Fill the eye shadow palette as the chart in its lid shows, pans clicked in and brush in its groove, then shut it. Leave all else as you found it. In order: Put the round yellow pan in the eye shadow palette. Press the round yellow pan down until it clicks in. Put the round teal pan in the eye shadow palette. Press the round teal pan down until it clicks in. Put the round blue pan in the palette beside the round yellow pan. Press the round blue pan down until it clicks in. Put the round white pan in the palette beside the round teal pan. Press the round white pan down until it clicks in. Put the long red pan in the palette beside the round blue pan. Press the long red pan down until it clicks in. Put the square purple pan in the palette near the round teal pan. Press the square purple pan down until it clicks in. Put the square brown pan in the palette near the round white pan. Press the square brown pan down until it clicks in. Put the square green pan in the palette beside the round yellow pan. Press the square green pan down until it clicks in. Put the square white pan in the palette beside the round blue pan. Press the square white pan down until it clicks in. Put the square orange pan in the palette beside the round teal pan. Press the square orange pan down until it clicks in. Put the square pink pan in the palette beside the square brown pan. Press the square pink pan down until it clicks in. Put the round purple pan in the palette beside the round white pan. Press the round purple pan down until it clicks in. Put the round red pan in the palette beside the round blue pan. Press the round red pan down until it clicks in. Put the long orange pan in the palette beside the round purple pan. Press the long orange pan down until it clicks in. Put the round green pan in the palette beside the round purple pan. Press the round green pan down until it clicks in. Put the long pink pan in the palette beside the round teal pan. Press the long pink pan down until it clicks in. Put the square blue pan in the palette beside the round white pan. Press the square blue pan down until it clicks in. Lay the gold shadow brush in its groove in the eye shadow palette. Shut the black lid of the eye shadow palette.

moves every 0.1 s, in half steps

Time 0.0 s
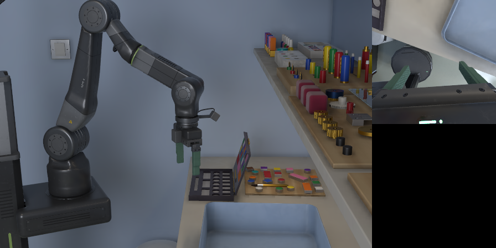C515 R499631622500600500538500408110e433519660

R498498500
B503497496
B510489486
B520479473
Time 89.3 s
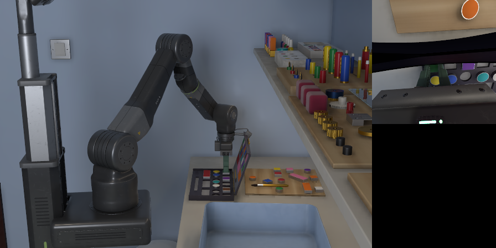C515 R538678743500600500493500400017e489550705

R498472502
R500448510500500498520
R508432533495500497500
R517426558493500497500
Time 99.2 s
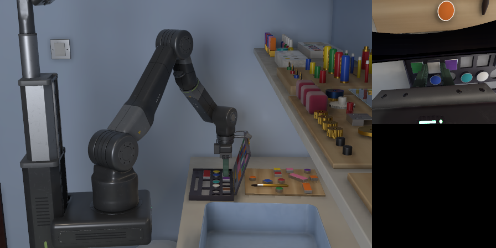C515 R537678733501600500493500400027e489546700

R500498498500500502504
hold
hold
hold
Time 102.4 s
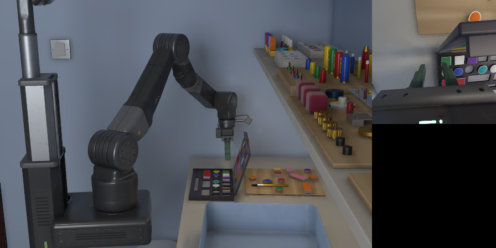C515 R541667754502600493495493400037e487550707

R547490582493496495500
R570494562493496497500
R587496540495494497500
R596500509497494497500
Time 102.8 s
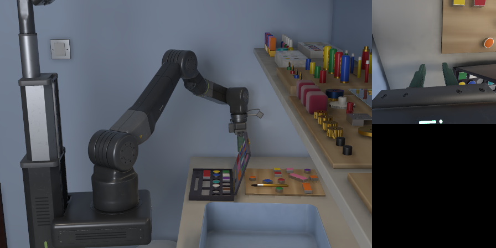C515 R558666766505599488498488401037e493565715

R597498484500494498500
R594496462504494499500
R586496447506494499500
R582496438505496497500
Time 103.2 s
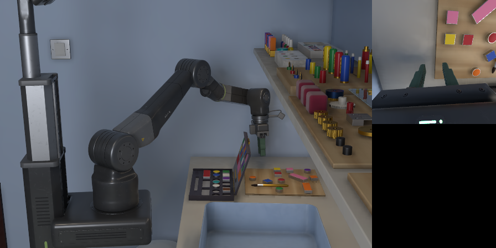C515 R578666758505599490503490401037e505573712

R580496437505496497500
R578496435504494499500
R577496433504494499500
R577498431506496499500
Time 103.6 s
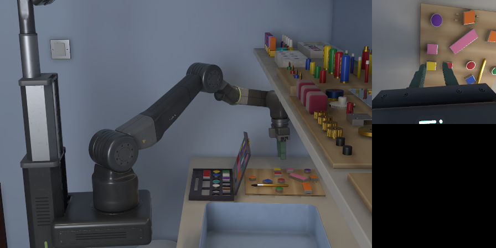C515 R596666743507600494506493400037e515576704

R577496431507496496500
R577498433505494497500
R575500434506494499500
R568506437506496499500
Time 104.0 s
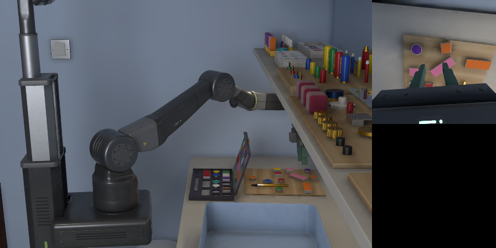C515 R613666729508600499510498401037e525582696

R559512443506496499500
R537522463
R515528484
R502518498
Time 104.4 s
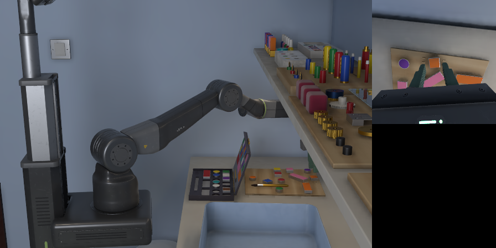C515 R620671722508600501512500401037e531590691

R498504498500500498500
hold
hold
R498510498
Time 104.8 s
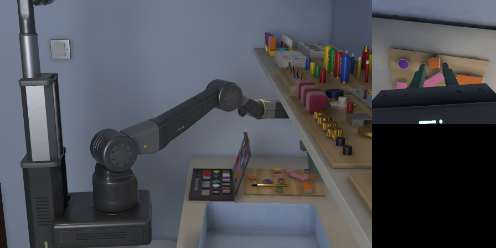C515 R620672722509600501512500401037e530590691

R497524497500498500500
R497526497
R497520497
R498512498
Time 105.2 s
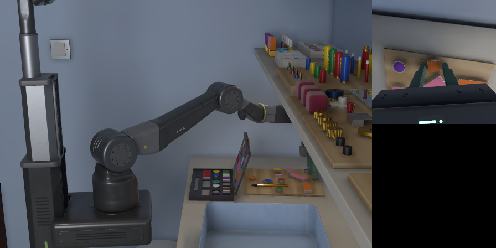C515 R620678722508600501513500401037e531592692

R500506498
R500502498
hold
R498498498502500500463
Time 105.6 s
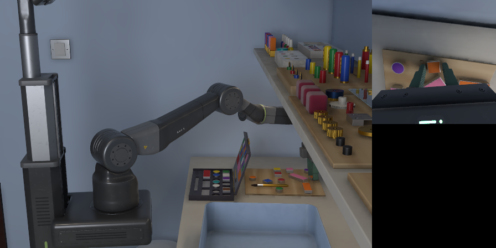C515 R620678722509600501513500401037e531593692

hold
hold
hold
hold
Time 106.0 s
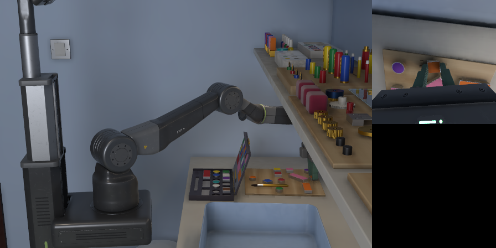C515 R620678722509600502513500401027e531592691

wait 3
R496476499
R486452501500500498500
R460438503498502492500
R431438505500504490500
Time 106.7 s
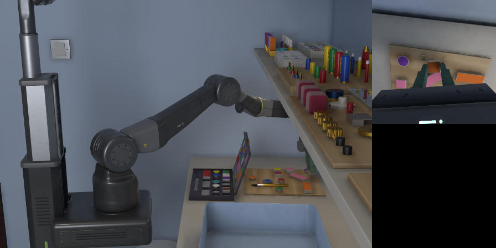C515 R616670723511599501512500401027e527581691

R415440507501504487500
R411446506501504485500
R409448506499504486500
R407448507499504486500
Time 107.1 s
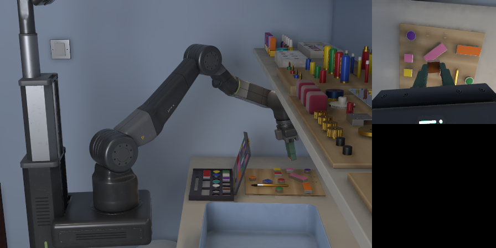C515 R597658725522598501509499400027e511556690

R409446506501504487500
R409444506502504489500
R413440504500504490500
R416436503500506492500
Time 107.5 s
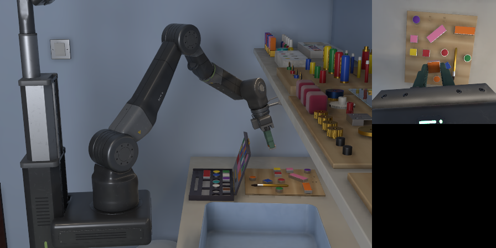C515 R577646726531595500506499400027e493539687

R424428501502506498500
R428424498500504502500
R420442492502504508500
R411472486501506512500
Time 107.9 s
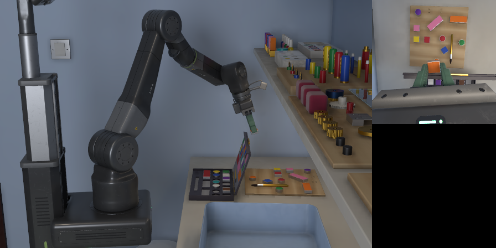C515 R560631726531595500502500400027e478528679

R414508481501506512500
R423540477501506514500
R440570473501506514500
R457590473501504514500
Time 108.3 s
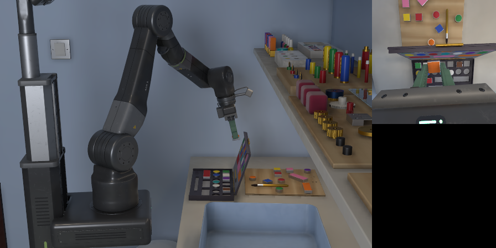C515 R544639722522598500497500400027e473525677

R467598473501504514500
R473598473501504512500
R476598475500504510500
R479594478500504510500
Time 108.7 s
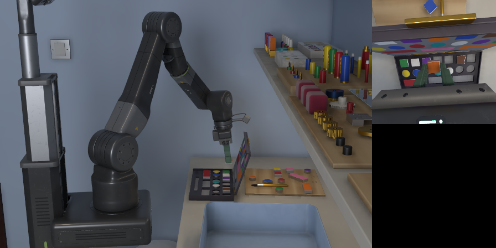C515 R537661716512599499494500400027e481532685

R486576485
R494552491500500502500
R495526495
hold
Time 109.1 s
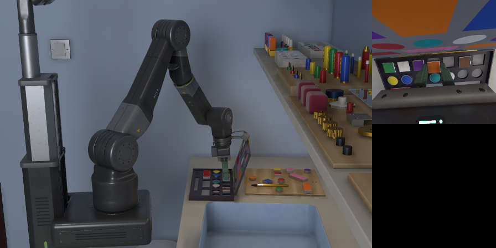C515 R536674714509600499493500400027e487538690

hold
hold
R500506500
R500514500
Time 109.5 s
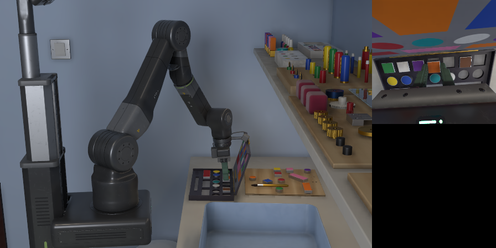C515 R535675714509600499493500400027e487538691

R498514498
R498508498
R500504498
R500502498
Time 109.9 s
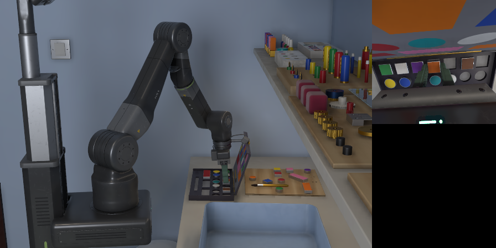C515 R535677714509600499493500400027e488539692

hold
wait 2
R500498498500500502510
R500498498500500502504
hold
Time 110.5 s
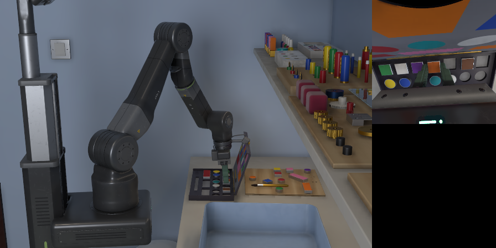C515 R536677714508600499493500400027e489540692

R498500498
hold
hold
R498494498
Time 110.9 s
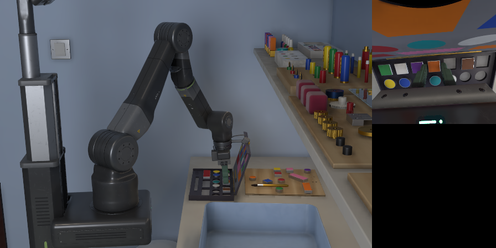C515 R535678714508600499493500400031e489540692

R498490498
R500490498501500504500
R502494498501500514500
R502498498502500516500
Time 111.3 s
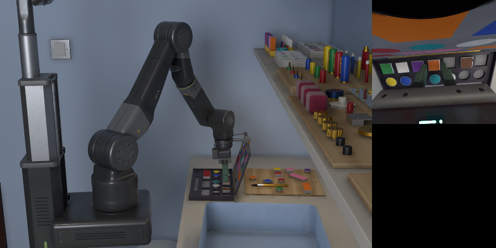C515 R535676714504600500493500400031e489539691

hold
hold
hold
R498498498500500500486
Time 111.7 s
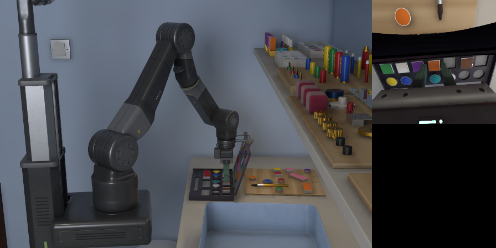C515 R536676714500600500493500400031e491540691

hold
hold
hold
R500502498
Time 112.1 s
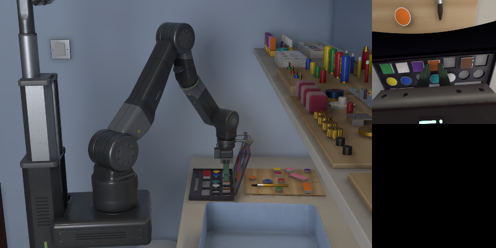C515 R536676714500600500493500400017e491540691

R500508498
R500512498
R498514498
R498516498
